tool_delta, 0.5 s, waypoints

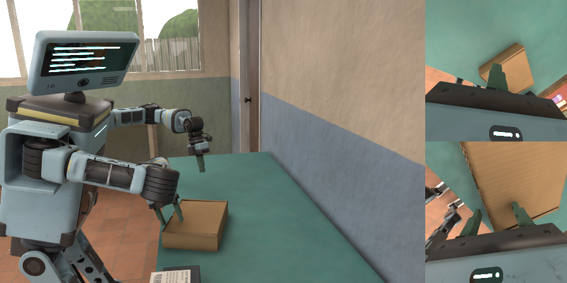R -178 621 1110, 31 95 -6, 93 -31 -20, 66. L -64 514 1365, 16 96 -24, 56 -29 -77, 0. Base. Camera 693, -1 27 96, 100 3 0

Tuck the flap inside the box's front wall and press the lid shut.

R499512504500500499500 L500500500 B500500500
